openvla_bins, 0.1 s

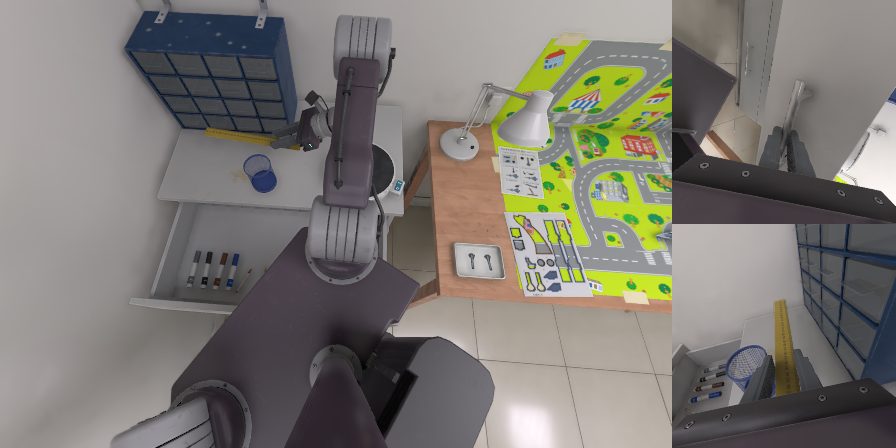R -177 -252 813, -88 9 47, 11 -91 39, 31. L -212 321 830, 34 -50 80, 4 -84 -54, 12. Camera 937, 0 -38 -92

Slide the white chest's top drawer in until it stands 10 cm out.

127 128 140 128 130 127 1 128 128 128 128 128 128 1
